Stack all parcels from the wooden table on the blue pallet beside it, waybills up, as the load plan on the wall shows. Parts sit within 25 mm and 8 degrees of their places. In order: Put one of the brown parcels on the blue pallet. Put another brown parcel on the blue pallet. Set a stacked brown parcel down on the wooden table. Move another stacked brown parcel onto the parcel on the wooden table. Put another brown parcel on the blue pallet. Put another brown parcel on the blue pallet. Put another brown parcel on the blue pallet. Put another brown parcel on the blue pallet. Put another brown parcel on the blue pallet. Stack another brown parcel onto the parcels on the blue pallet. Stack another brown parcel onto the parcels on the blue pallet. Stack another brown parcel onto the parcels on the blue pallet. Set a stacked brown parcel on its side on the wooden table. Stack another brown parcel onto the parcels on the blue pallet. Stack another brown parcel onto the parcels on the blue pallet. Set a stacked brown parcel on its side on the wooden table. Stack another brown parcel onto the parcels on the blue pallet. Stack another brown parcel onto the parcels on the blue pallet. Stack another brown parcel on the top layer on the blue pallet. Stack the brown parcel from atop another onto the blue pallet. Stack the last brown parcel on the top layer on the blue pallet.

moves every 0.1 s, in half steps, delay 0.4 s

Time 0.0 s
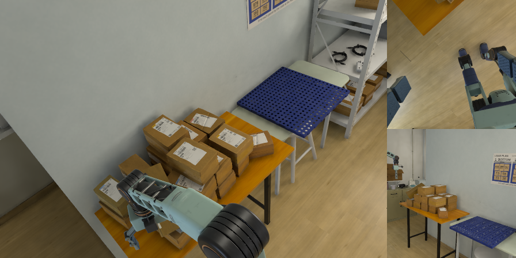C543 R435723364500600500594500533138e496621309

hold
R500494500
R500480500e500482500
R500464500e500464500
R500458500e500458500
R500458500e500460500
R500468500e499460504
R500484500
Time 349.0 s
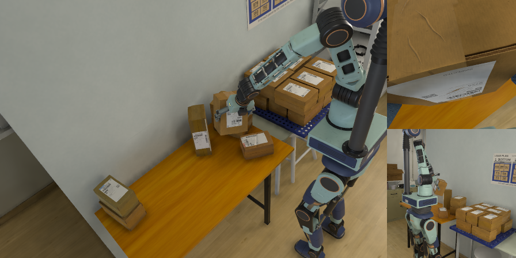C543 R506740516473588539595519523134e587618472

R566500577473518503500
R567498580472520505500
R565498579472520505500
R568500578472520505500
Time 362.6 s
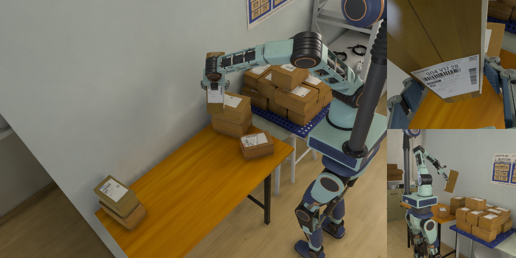C543 R491716546496580560599511492086e566633465

R601502537472514509500
R596500537473512510500
R601500537473514510500
R601500537472514509500
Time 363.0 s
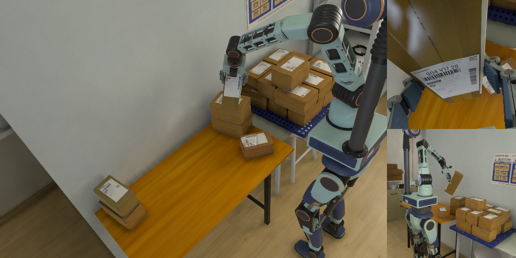C543 R514717554494590543597516480086e582620476

R600500539472514509500
R598500538473514510500
R600500539473512510500
R598500538473512510500
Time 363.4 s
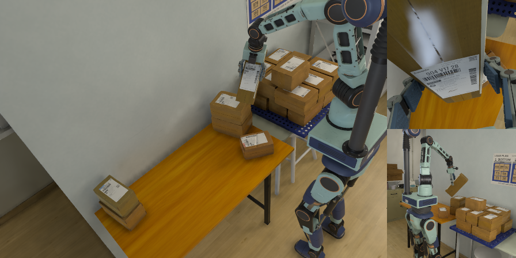C543 R536717562489597523592518466086e599613490

R600502539473514510500
R598502538474512508500
R600500539474512508500
R599500541474512508500
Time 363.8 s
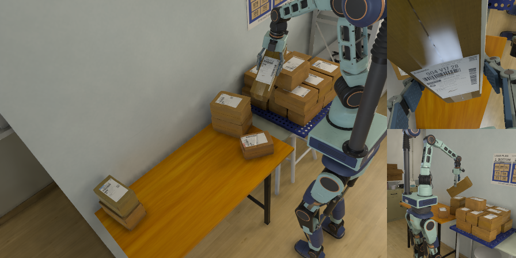C543 R558717570482598502587517454086e606611496

R602502540474512508500e461540595
R600502539474512508500
R598500538475512507500
R599500536477512508500
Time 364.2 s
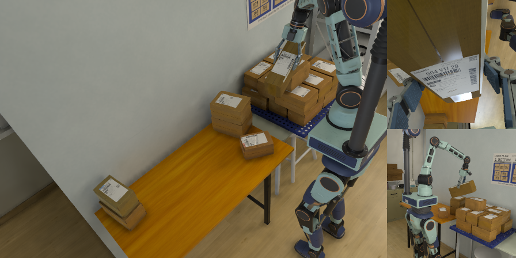C543 R579718579473595484581513442086e598615507

R597502535479512509500
R588502532479510509500
R570500526483508506500
R547500518491506504500
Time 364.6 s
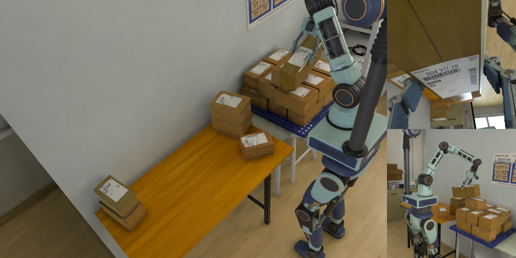C543 R601718587464587468574506433086e594625531

R521500507497504501500
hold
hold
hold
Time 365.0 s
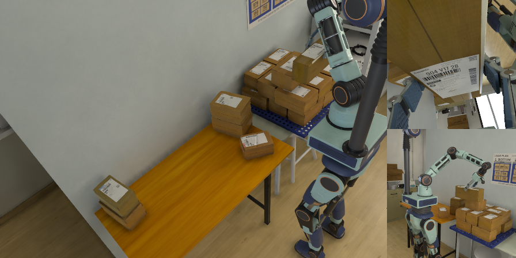C543 R619718594456579458569500428086e603637551

R501514498
R500534500
R500552500
R502560501
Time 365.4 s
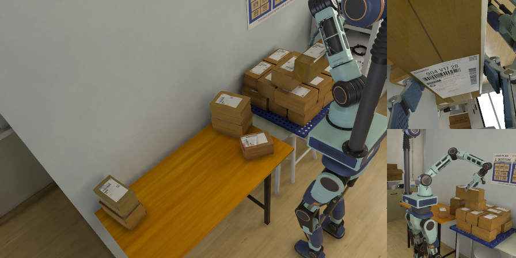C543 R620719594455579458568500427086e605638553

R500564500
R500568500
R500568500
R502564501
